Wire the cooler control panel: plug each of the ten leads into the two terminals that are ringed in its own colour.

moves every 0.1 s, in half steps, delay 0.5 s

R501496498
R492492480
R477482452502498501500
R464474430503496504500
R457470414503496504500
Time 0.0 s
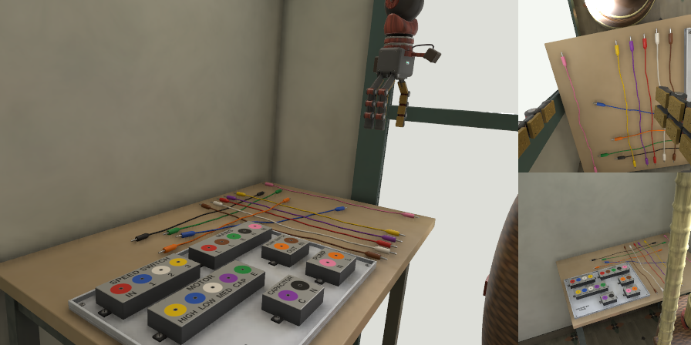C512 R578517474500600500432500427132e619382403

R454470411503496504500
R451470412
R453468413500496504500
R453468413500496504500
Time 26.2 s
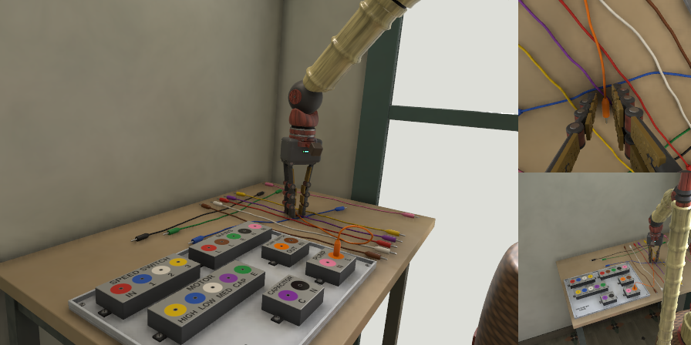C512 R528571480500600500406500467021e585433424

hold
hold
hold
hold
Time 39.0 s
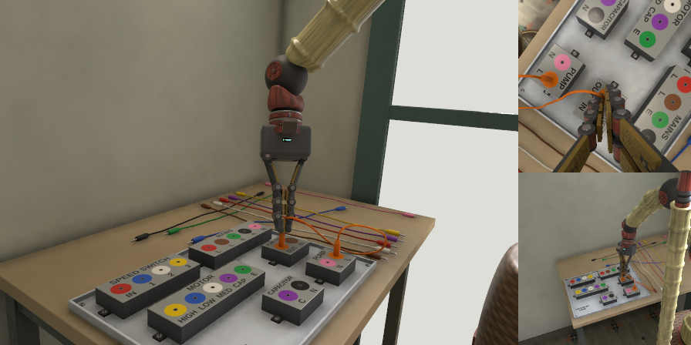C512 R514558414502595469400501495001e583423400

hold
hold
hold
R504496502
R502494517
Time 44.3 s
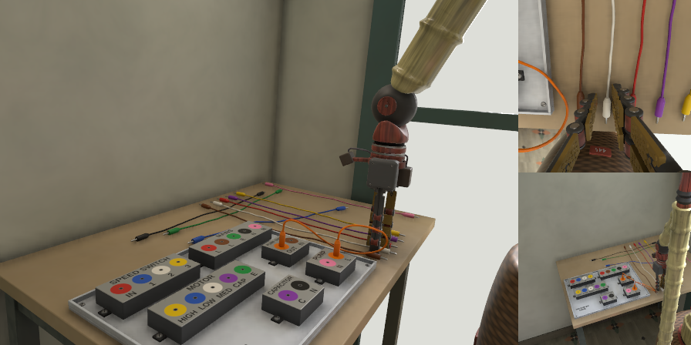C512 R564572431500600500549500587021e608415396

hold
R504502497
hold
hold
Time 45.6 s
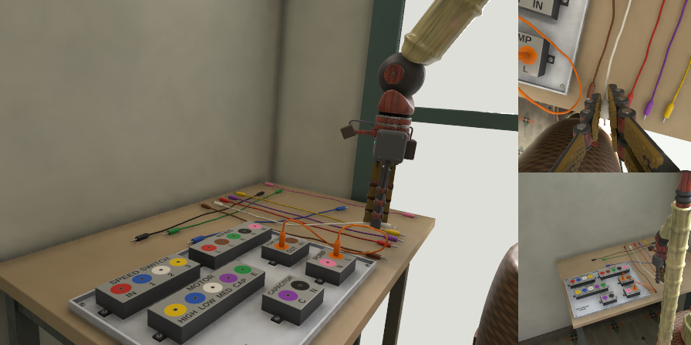C512 R562555429495600502522499598009e618409387

R470474475494432511500
R469480477493432510500
R468484479491432509500
R466488478489432508500
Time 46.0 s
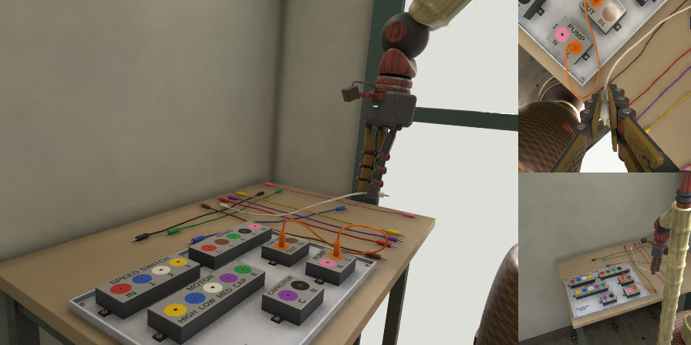C512 R555540424489599497472500596009e628405380

R466492478490432506500
R468494479490432506500
R468494479488434505500
R465496480487434502500
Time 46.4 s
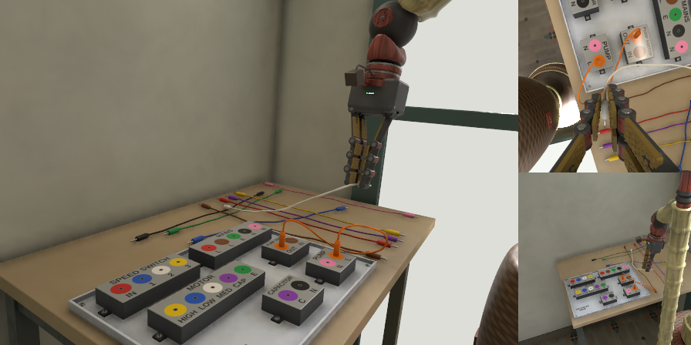C512 R548535419487598486428500570009e626405380

R465498480488432501500
R465498480488432501500
R465496480489434499500
R465496480490434497500
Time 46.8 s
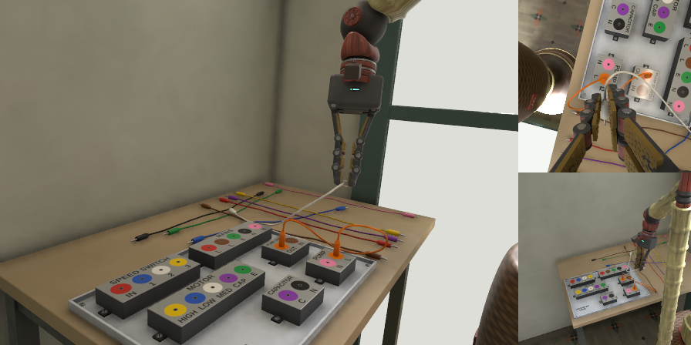C512 R540534414494596473403501525009e617407386

R465496480490434497500
R465496480491434495500
R463498481491434495500
R463498481492432494500
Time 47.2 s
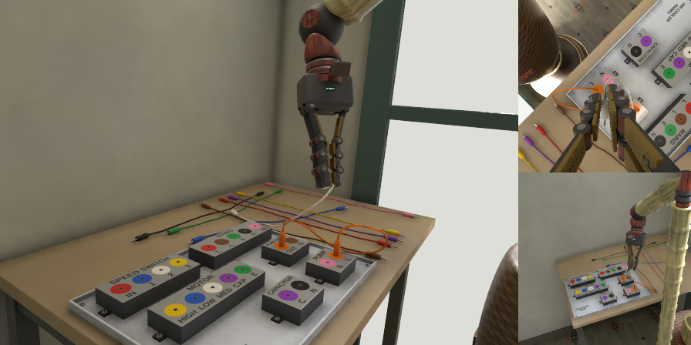C512 R531534410510593466404501474009e603411391

R463498481493432492500
R464498479496434491500
R464496479496434491500
R464496479497434492500
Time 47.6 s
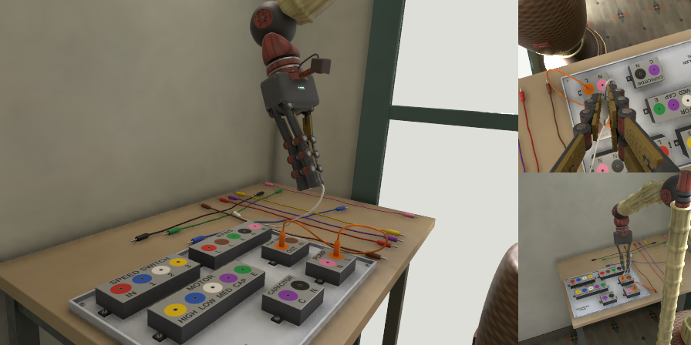C512 R523534405530590470429501430009e588417393

R464498479500434491500
R462498478500432491500
R463498476503432490500
R465498477505434491500
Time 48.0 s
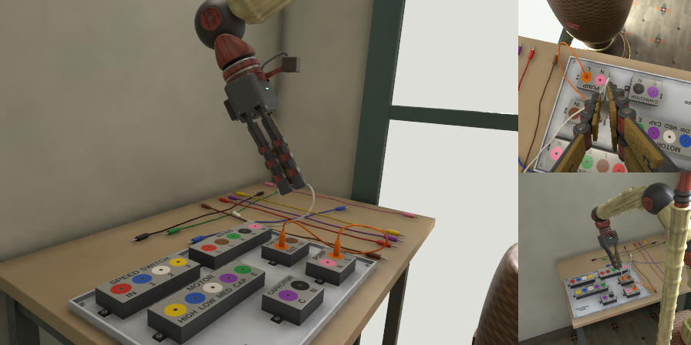C512 R514534401548587486473500404009e573425389

R465498477504434493500
R465498477504434493500
R466498478505434494500
R468502479507436495500
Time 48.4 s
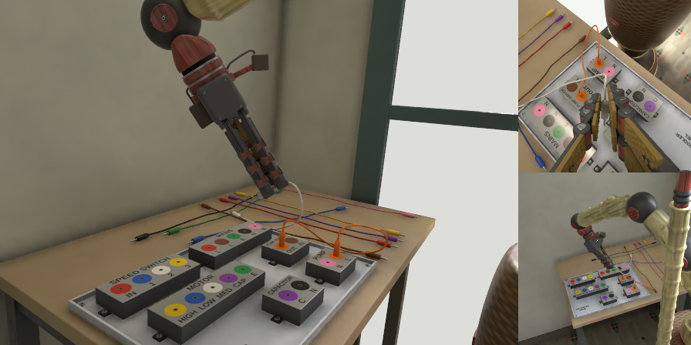C512 R505534396555582513524499403009e563431380

R471504478509436496500
R473506479508438497500
R476508481508440497500
R478512482507440499500
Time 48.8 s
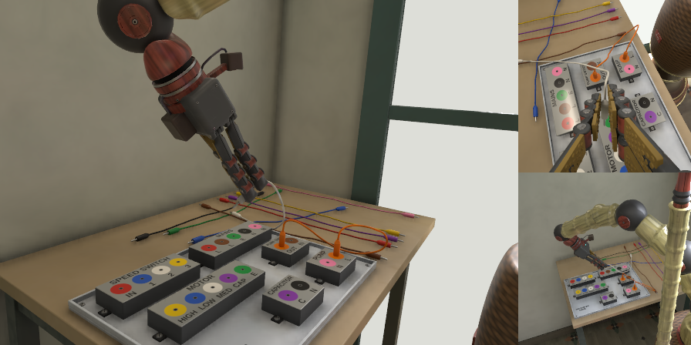C512 R496534391546578542568499427009e559434369

R481514481507442499500
R484518483508444502500
R486522484508444502500
R489526486505446503500
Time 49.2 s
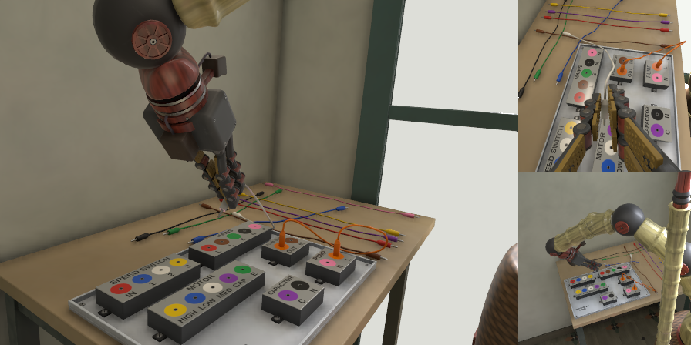C512 R489536386524573564594499466009e562433359

R493532487505448503500
R498538487507450504500
R501544489504452505500
R505542491503460504500
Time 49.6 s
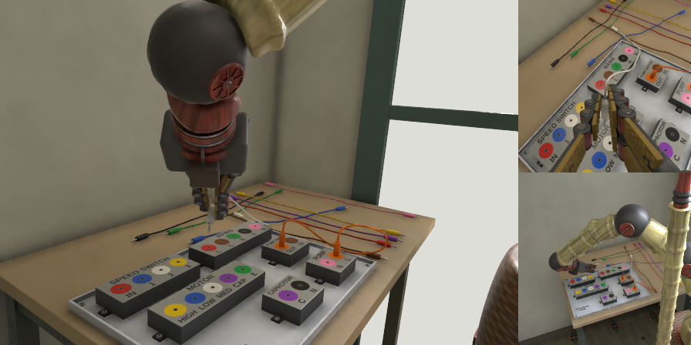C512 R484540382493568573600500509009e569430354

R507534495503470504500
R507520499501482503500
hold
hold
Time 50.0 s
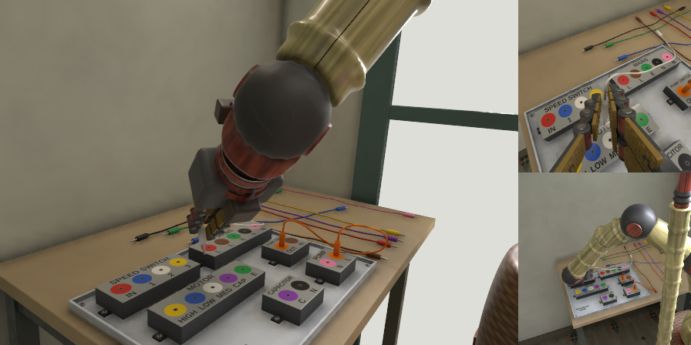C512 R482548379464563568588499547009e575428353

hold
hold
hold
R504496500
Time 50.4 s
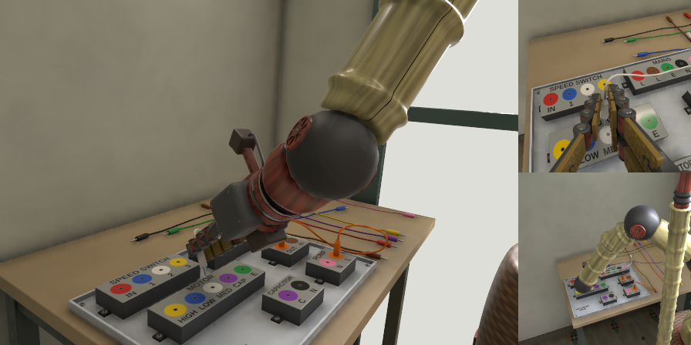C512 R482555377450561561577500563009e578429354

R504494500
hold
hold
hold
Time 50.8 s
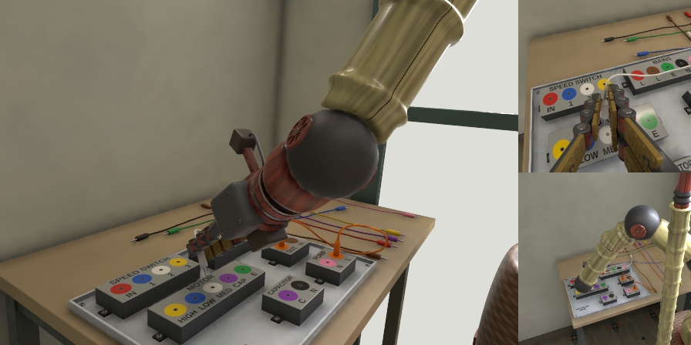C512 R482555378450562561577500563009e578429354

R508506497
R512512495
R512512495
R509508496
R506510497
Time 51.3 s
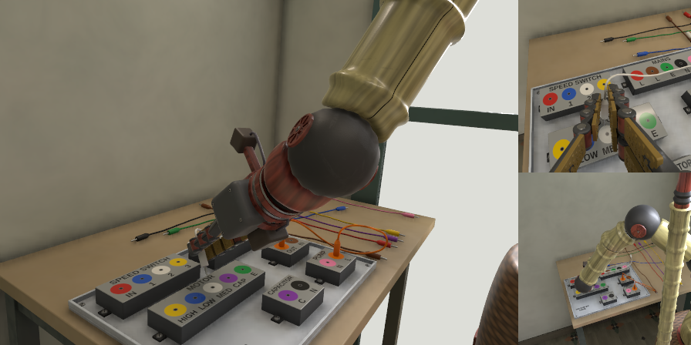C512 R482555378450562561578500563009e578428354

R505512498
R504508500
hold
hold
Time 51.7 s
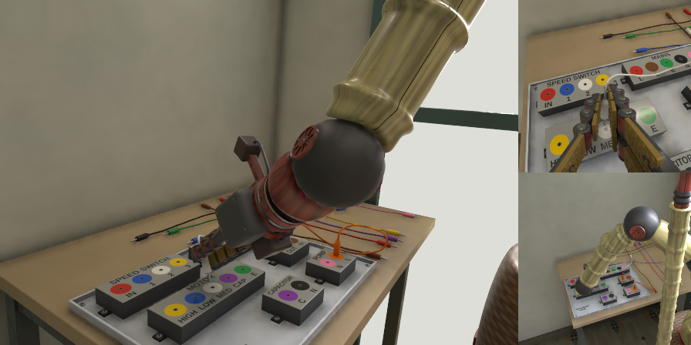C512 R484557377450562561578500563009e577430353

R506502497496500498500
R508500493494500495500
R511498492489500490500
R512498490482500486500
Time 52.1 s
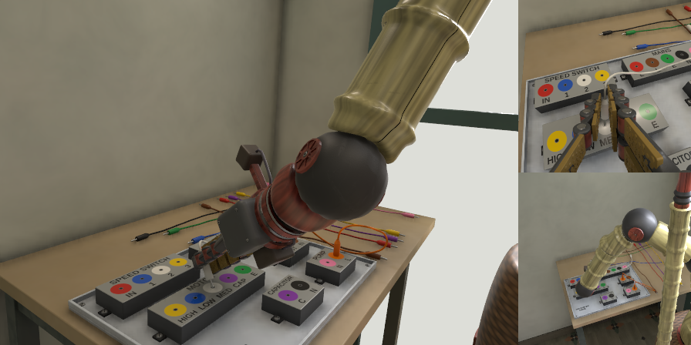C512 R484559376450561561578500563009e576431352

R512500490478500482500
R512500490476500481500
R512502490476500481500
R511504492474500480500
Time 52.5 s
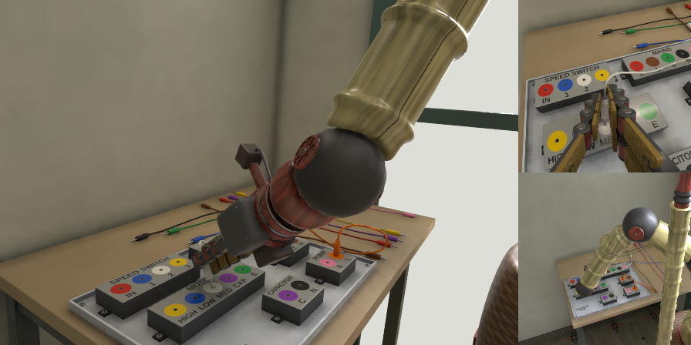C512 R484559376451563560578500563009e577430353

R510504494474500480500
R507502495476498481500
R505500498484498487500
R505498498493500496500
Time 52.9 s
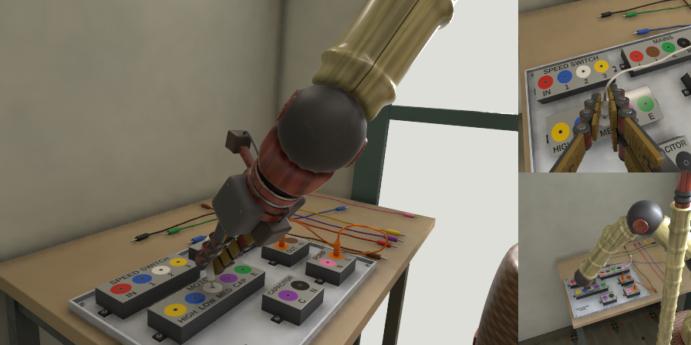C512 R485558375459576551578500563010e579425356

hold
R505498498
hold
R504498500
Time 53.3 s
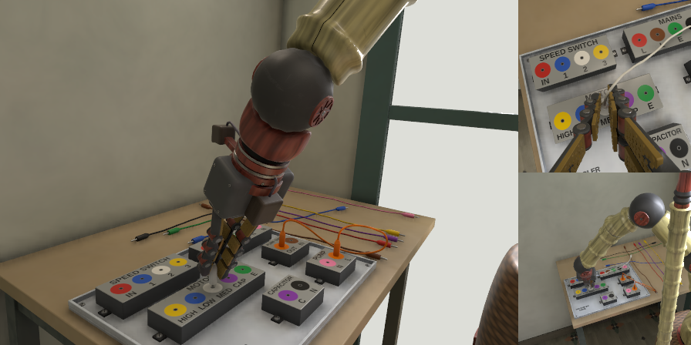C512 R486559373471589536578500563010e578421361

R501498503497500494500
R498500504493500492500
R498506504
R501512503500500500500
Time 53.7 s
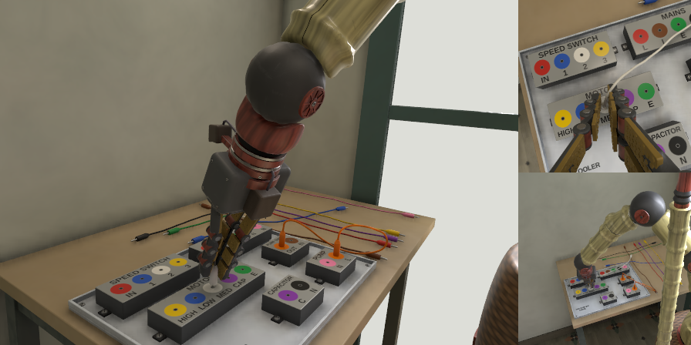C512 R486559373472590534578500563009e578421362

R501514503
R503516504
R503512504
hold
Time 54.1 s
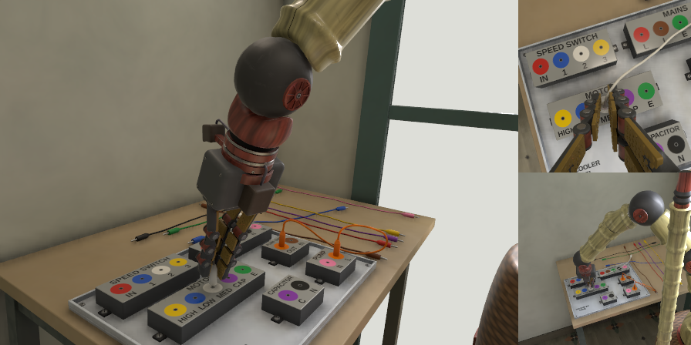C512 R486559374476592531578499563009e576421363

hold
R503512504
R502514505
R503516504
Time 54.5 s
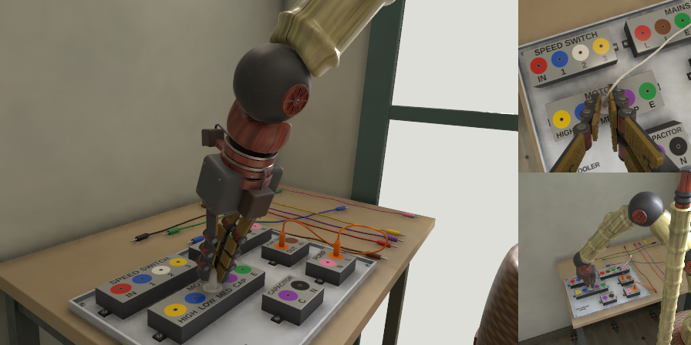C512 R486561374476592531577499563009e575422363

hold
hold
R504506502
R502496501
R502494501
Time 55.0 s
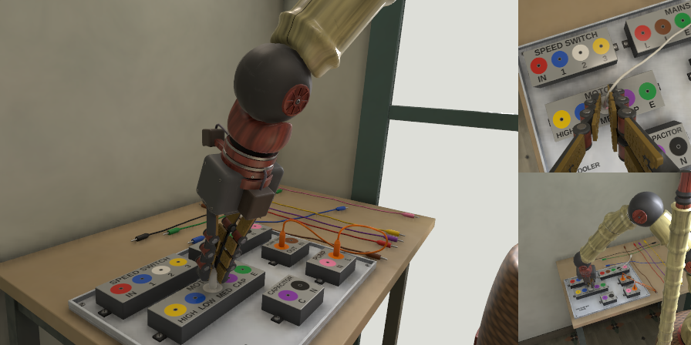C512 R486561374476592531577499563009e575422363

hold
hold
R502494501499500502512
hold
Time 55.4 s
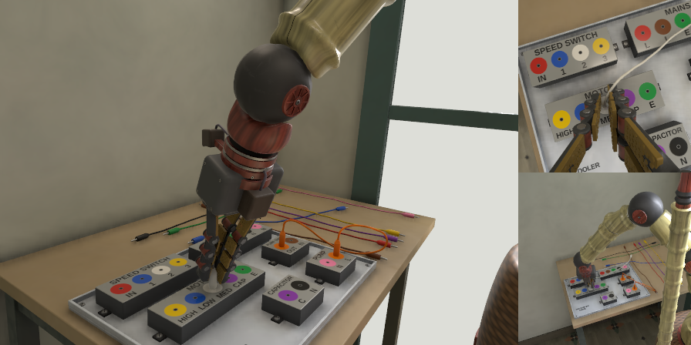C512 R486561374476592531577499563009e575422363

hold
R502494501502500501500
hold
hold
R508496493
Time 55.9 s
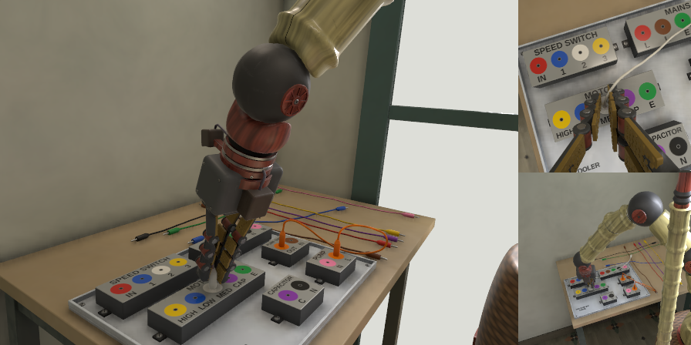C512 R486561374476592531577499563009e575422363

R519492481
R520490479
R513494489
hold
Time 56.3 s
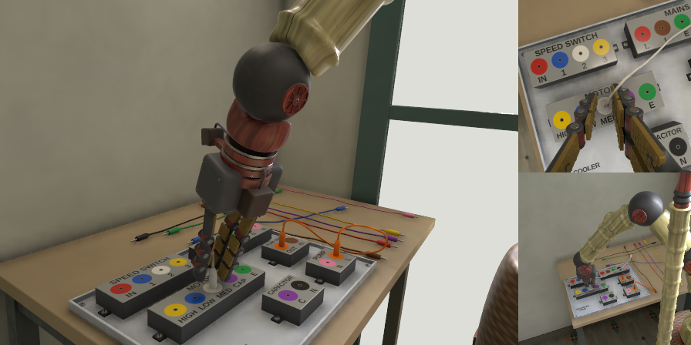C512 R486560374476592531577499563022e576422363

hold
hold
hold
hold
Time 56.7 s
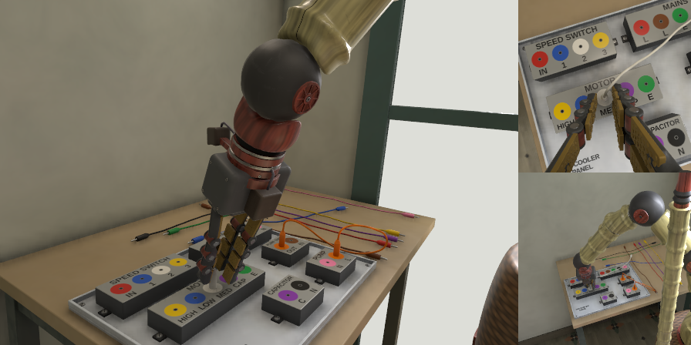C512 R488560371476592531577499563022e578421362

R503496499
R501496498
hold
R503496499
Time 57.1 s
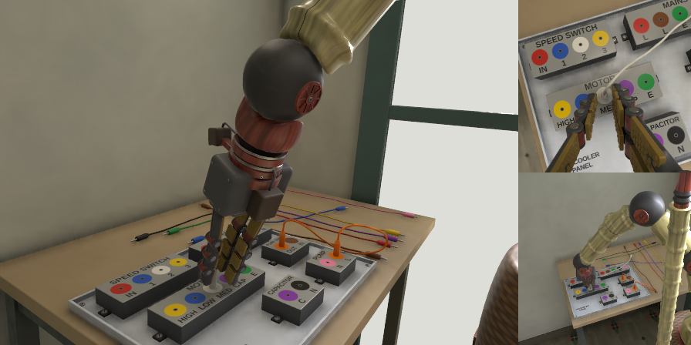C512 R489560371476592531578499563022e578421362

hold
R505490498
R514458487498502499500
R524424481495506497500
R521404499481524488500
R511404526466542478500
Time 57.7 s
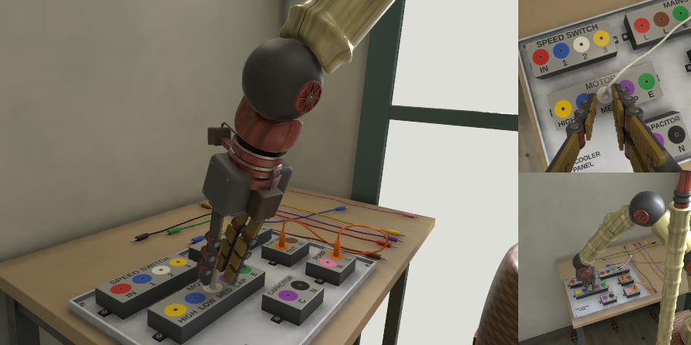C512 R488560370476592531578499563022e578421361

R500422556461558480500
R498448578467570485500
R502468591477578492500
R504480597486582497500
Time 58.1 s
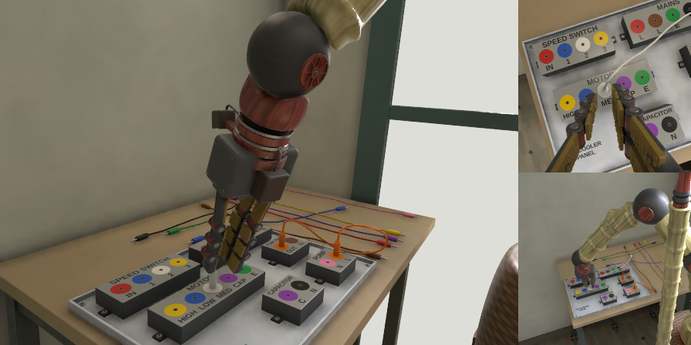C512 R491552368477593530579500562022e583416362

R505488599491582500500
R504494601495582502500
R501498602496582503500
R501498602496580503500
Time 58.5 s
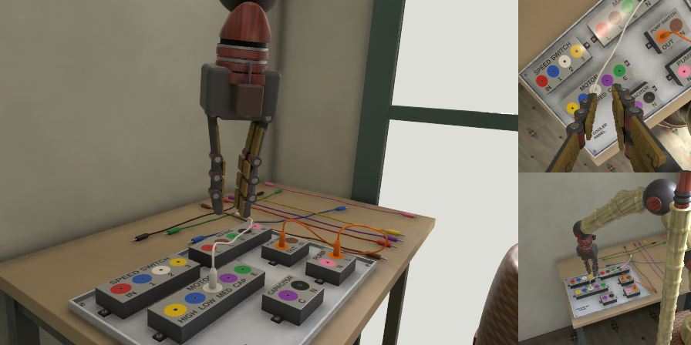C512 R491535379497599510597500525022e584413372

R503498598498580504500
R503498598500582504500
R501496598500582504500
R499496597500580504500
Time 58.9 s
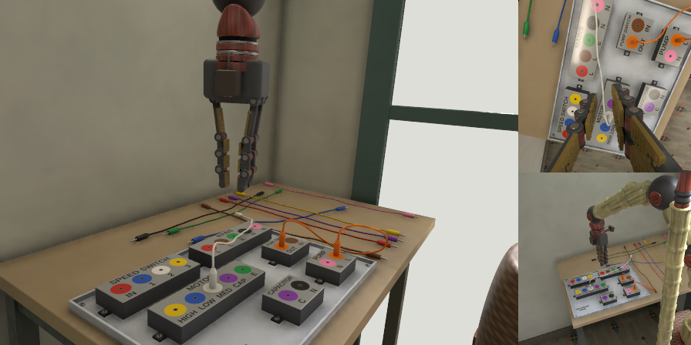C512 R492533401501600501593499463022e582415383

R498498596500580504500
R498500596502582505500
R498510596503582506500
R496524595505580507500
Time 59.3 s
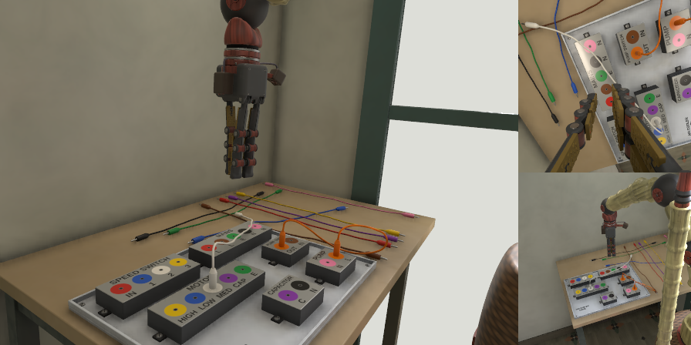C512 R491534423499600498554499416022e581417392

R496548590505578507500
R494572585505574507500
R495590570506562505500
R498596551507546504500
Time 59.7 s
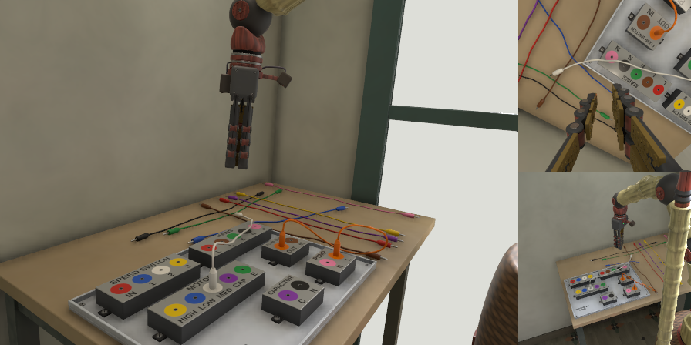C512 R491534444494600499495499400022e580420402

R500580531507530504500
R502558519504520505500
R502528510503510504500
hold
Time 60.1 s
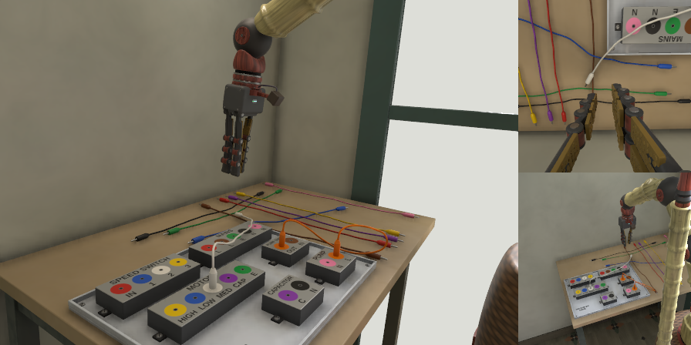C512 R489544465491599506440499420022e575427411

hold
hold
hold
R503498499
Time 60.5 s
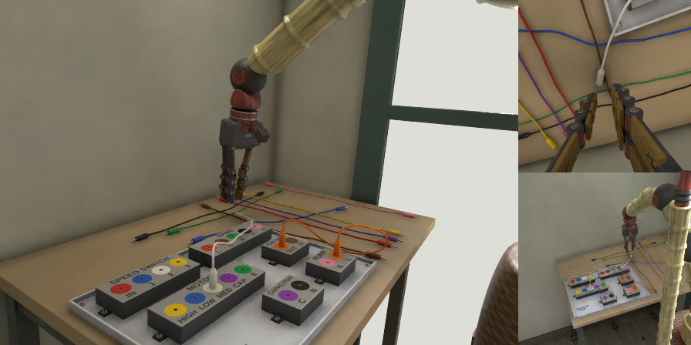C512 R488562473491599511421500439022e569436417

R503498499
R503498499
hold
hold
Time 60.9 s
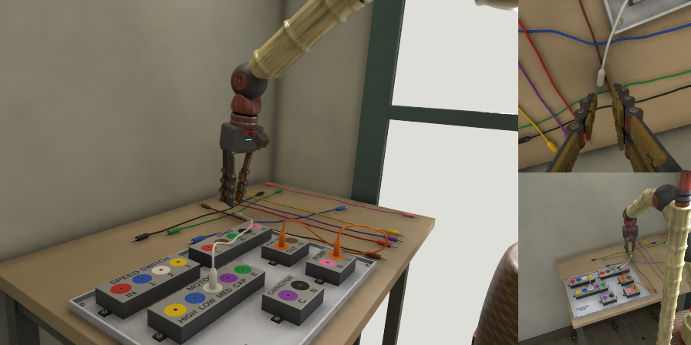C512 R488564474491599512420500440022e569437417

hold
R508502493497508496500
R515508483492514494500
R519512481488516492500
R519512481488518494500
R518514482488518494500
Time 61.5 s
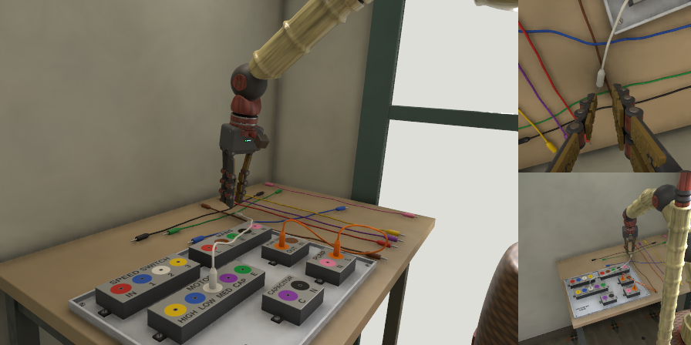C512 R488564473491599512420500440022e569437417

R518514482489514494500
R513516489493508496500
R507518495496504498500
R503512499
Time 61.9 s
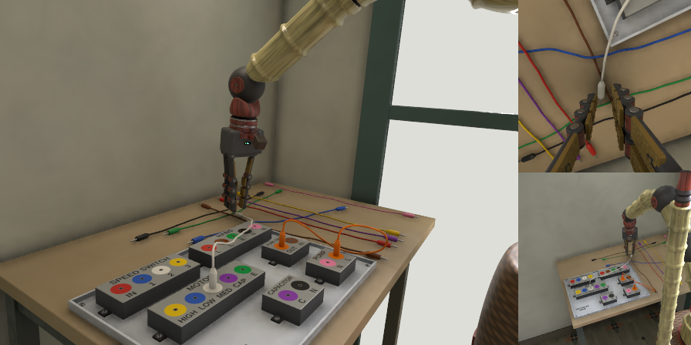C512 R491566470496600506414500448022e567438418

R503504499
hold
R504500500500500500478
hold
